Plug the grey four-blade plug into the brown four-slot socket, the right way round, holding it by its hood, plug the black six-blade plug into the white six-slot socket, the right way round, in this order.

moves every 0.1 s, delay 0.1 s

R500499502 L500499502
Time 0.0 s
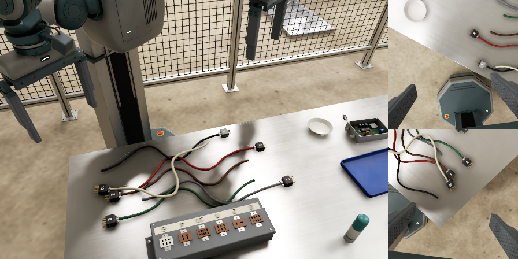C544 R429608369500600500438500422128e345549381 L546605440500600500438500421128e572548521

hold
R500500501500502500500
R500503500500504499500
R501507498499506498500
R503510497499509497500
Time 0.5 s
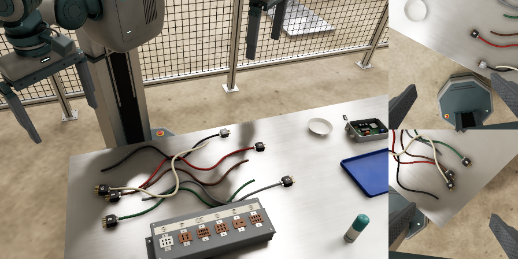C544 R429609369501600500436501423128e345549381 L546605440500600500438500421128e572548521

R504513496500512496500 L499499501
R506517496500515495500
R507520495500517494500
R509523495500520493500e497522496
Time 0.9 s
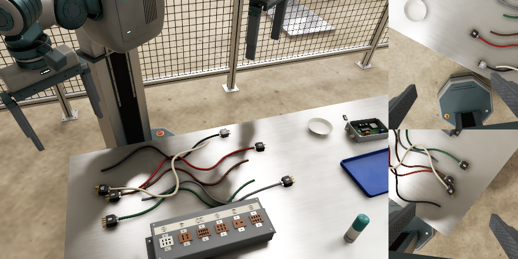C544 R431614367506600500425504434128e344555380 L546605440500600500438500421128e571548521

R512525495501522492500
R514528496502524492500
R517530497503525491500
R520532498504526490500
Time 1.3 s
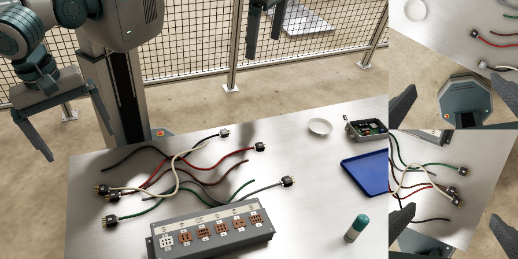C544 R435624365514599499411513457128e342564379 L546605440500600500438500421128e571548521

R524532500505527489500
R527533503506528489500
R531532506507528488500
R535532509508528487500e507543494
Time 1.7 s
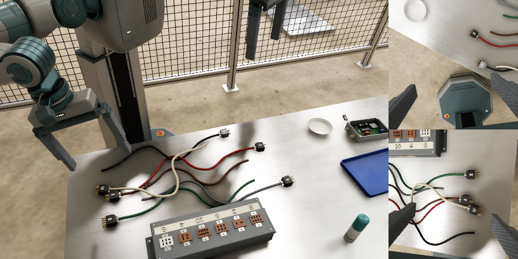C544 R443634364525597499404525486128e342577377 L545605440500600500438500421128e571548521

R539530512510528487500e511546493
R542528515512527486500
R546525518513526486500e516547494
R548523523514525486500e520545494
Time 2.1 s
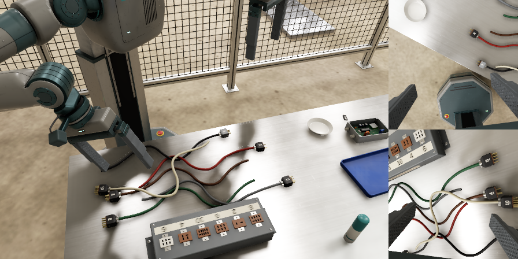C544 R456646368539592500410538522128e345592375 L546605440500600500438500421128e571548521

R550519527516523486500e521545495
R550515530517522486500e525540495
R550511533518520486500e527538496
R550508536518518487500e527536496
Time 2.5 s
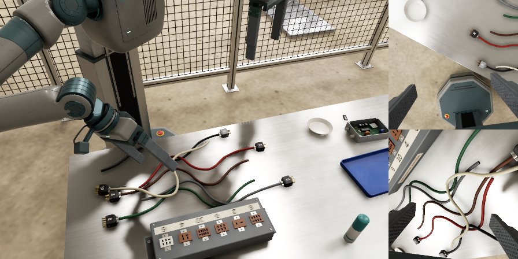C544 R475654378555583504431543558128e353607373 L546605440500600500438500421128e571548521

R549504539519516487500e529534497
R547501540520515488500e529533498
R544498541520513489500e529529498
R541495542519511490500e529526498
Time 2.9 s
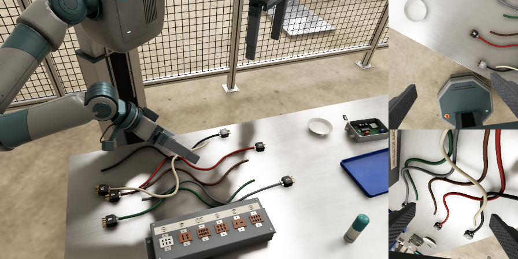C544 R492656392568573510451535580128e363619372 L546605440500600500438500421128e571548521

R537492541518509491500e528523499
R534491540518507491500e526519499
R530490538517505492500e525518500
R525490536516504494500e523516500
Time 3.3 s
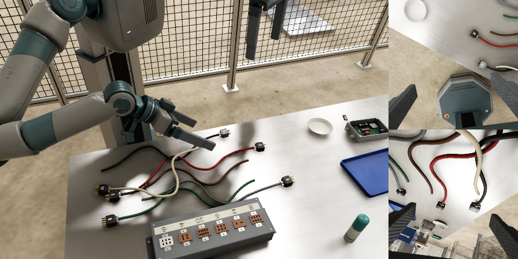C544 R505654406576562518463519591128e373628372 L546605440500600500438500421128e571548521

R522490533514503495500e522514500
R518491529512503496500e519510500
R514492524509502496500e515508500
R511492519507501497500e512506500
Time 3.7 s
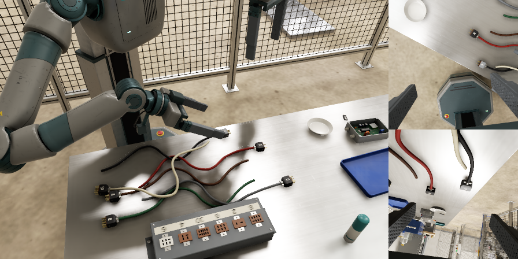C544 R513651417580554524468505595128e380633372 L546605440500600500438500421128e571548521

R507495515505501498500e509505500
R504496509
R502498506502500499500
hold
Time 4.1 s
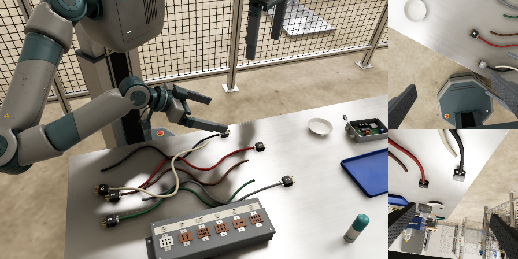C544 R515650422582551526469500595128e384634372 L546605440500600500438500421128e571548521

R500499502
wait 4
R499499502
R499498503
hold
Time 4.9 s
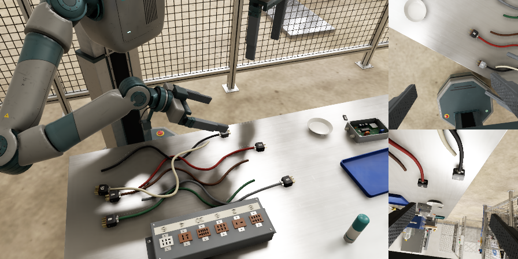C544 R515650422582550527469500595128e384634372 L546605440500600500438500421128e571548521

hold
hold
R503505502500500500460 L504499508
R506513503500500501460 L509499516
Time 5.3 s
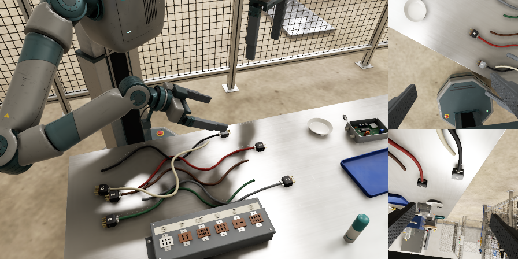C544 R515649422582550527469500595128e384634372 L546605440500600500438500421128e571548521

R510524505499500501460 L517499527
R513532506499500502460 L524500536
R514535507499500502460 L529500544
R512535506499500501484 L532499549e515506549
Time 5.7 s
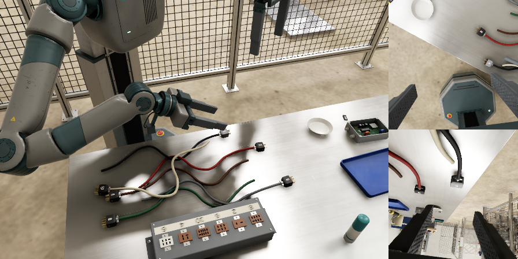C544 R517655423582551527469500595070e386639374 L549605446500600500438500421128e575549529

R507531505 L532499551e513505551
R503526502 L531499550
R501518501 L528499545
R500513500 L525499539
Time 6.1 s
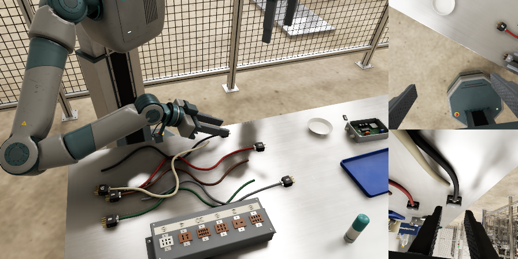C544 R521667425581552527468500595039e388646378 L560605463500600500438500422128e579551547

R499507501 L521499532
R499503500 L517500527
L512500520
L507499514
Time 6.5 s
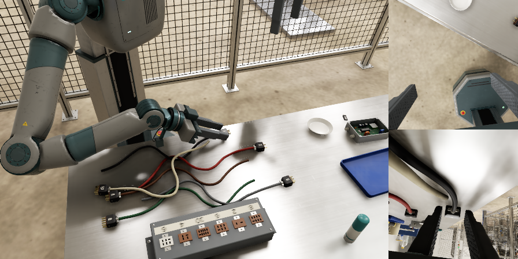C544 R521672425581552527468500595039e387647379 L569605477500600500438500422128e581554560

L503499508
L501499503
R499499501
R499499501500500500461
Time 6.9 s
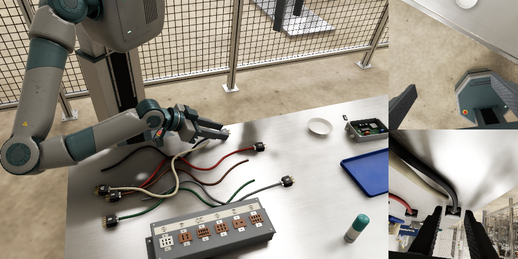C544 R521672425581552527468500595039e387647379 L571605481500600500438500422128e581555564

hold
hold
hold
hold
L499499501
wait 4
R499499500 L498498502
hold
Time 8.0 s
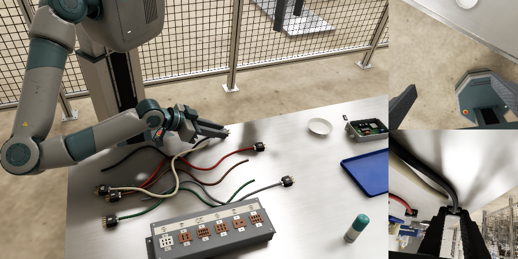C544 R521672425581552527468500595025e387647379 L571605481500600500438500421128e581555563

hold
hold
hold
R505491502499498502500
R511481504499496504500e526487486
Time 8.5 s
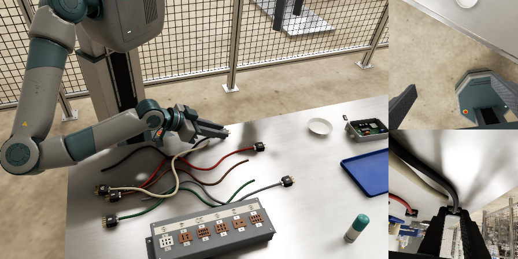C544 R521672424581552527468500595025e387647379 L571605481500600500438500421128e581555564

R520466507498493507500
R526454510497490509500
R528442511495488511500
R527435510494487512500
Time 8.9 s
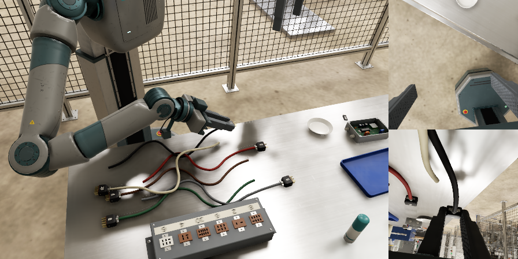C544 R527662426575558531462500592025e400641374 L571605481500600500438500421128e581555564

R523430509493487513500
R519427508493486513500
R515425507493486512500
R512424505492486512500
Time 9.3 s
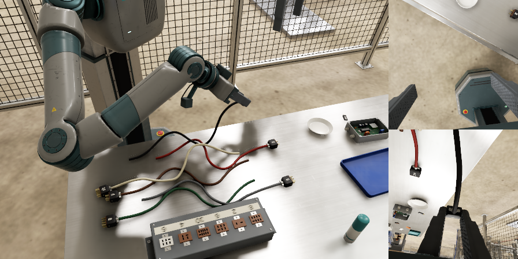C544 R536639429560571537448500585025e427623368 L571605481500600500438500421128e581555564

R508425499491486512500
R503427490489484513500
R495435472487482514500
R487445455485481514500e524431506 Le500500498
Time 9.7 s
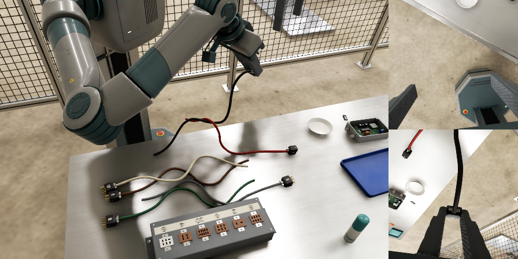C544 R540613429542583538433500574025e447599368 L571605481500600500438500421128e581555564

R480459440484480514500e504431502
R474471431483480513500e489426500
R471483424483482511500e478429499
R469490422484483509500e473437500
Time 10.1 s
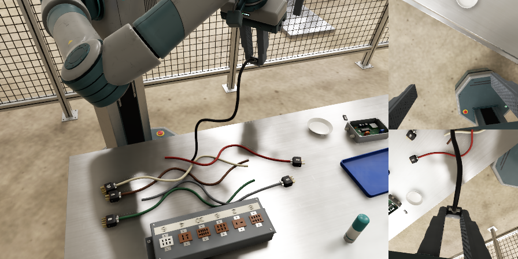C544 R535597411519594529417500555025e451574369 L571605481500600500438500421128e581554564

R468496421484484508500e474450501
R468499422485484507500e478462502
R469503422484485506500e480475501
R469506423484485505500e482488498
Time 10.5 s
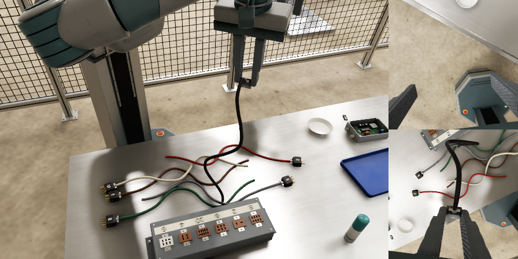C544 R527595386506599515408500539025e441554369 L571605481500600500438500421128e581555564

R469509424484485504500e482498495
R468511424484485504500e482504493
R468514425483485503500e479509491
R468516425483485503500e476510491
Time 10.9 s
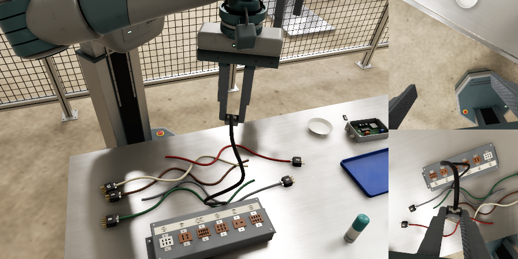C544 R516598355499600495402500520025e433551367 L571605481500600500438500422128e581555564

R469521428482484502500
R469526430482484501500
R470536437481483500500
R472546447482483499500
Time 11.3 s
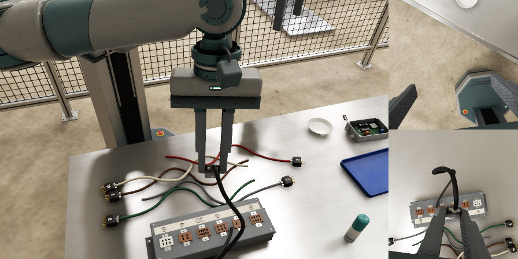C544 R505605329500597475400500501025e423555363 L571605481500600500438500421128e581555564

R478558471484485499500
R485565494487487498500
R491567513490490498500
R494563522492492498500
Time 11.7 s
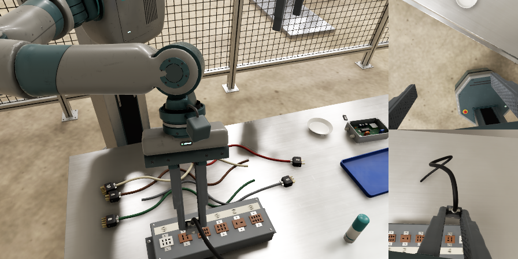C544 R498620315506591459401500484025e408566359 L571605481500600500438500421128e581555564

R494557526495494498500
R493550528496496499500
R494541528
R494532526
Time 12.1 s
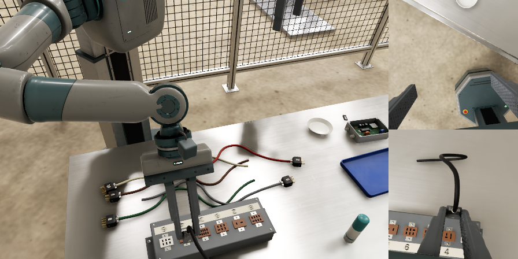C544 R495643322512587451403500475025e401576358 L571605481500600500438500421128e581555564

R495522520
R496514515
R498507508
R499502505
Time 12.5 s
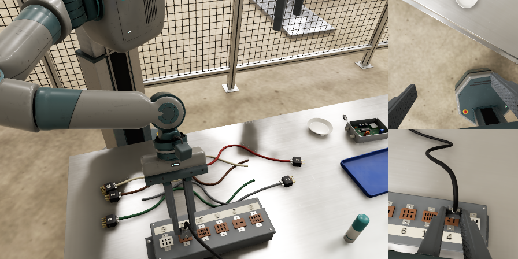C544 R493655330513586450403500474025e400581357 L571605481500600500438500421128e581555564

hold
hold
hold
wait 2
R499503502
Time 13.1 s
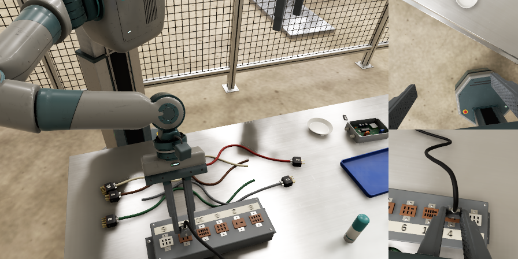C544 R493655331513586451403500474025e400581357 L571605481500600500438500421128e581555564

R498506502499500500500
R498507502
R498506501
hold
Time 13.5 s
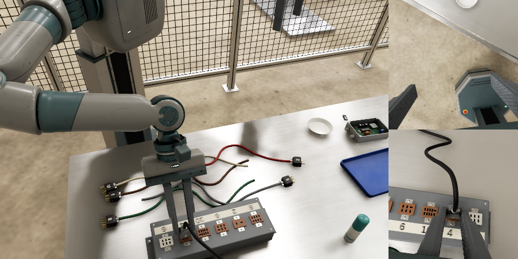C544 R492658332513586450403499474025e400582357 L571605481500600500438500421128e581555564

R498502500
R499500500
R500501499
R501501500
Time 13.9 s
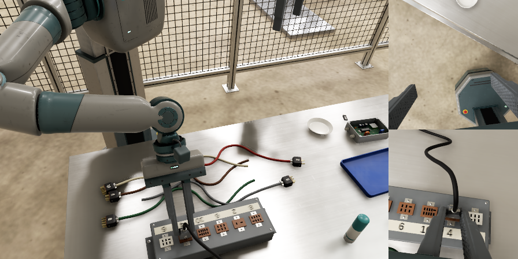C544 R492658332513586450404500474025e400582357 L571605481500600500438500421128e581555564

R502501501
R501502501
R499502501
R499504501
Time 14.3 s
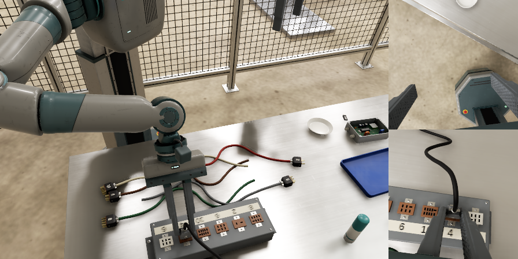C544 R492658332513586450403499474025e401583357 L571605481500600500438500422128e581555564

R499505500
R499504500
hold
hold
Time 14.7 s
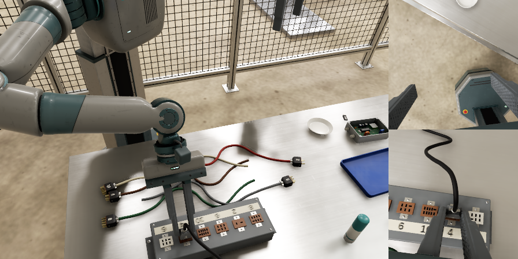C544 R492659332513585450403499474025e401583357 L571605481500600500438500421128e581555564

R499505500
R499508500
R499510500
R499512500
R499512500
